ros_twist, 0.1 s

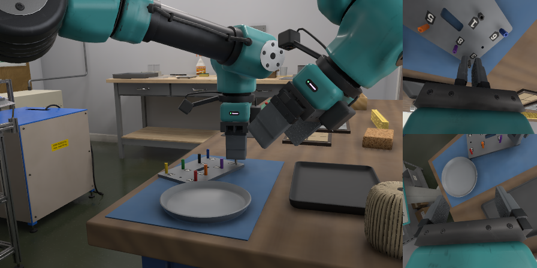R 703 -133 113, -13 67 -73, 98 -1 -18, 94. L 825 17 32, 0 0 -100, 89 46 0, 12. Camera 249 -349 224, 77 60 -22, 62 -79 -2

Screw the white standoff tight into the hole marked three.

right_twist: {linear: {x: 0.000, y: 0.000, z: 0.000}, angular: {x: 0.00, y: 0.00, z: 0.00}}
right_gripper: {position: 0.094}
left_twist: {linear: {x: 0.000, y: 0.000, z: 0.000}, angular: {x: 0.00, y: 0.00, z: 1.07}}
left_gripper: {position: 0.012}
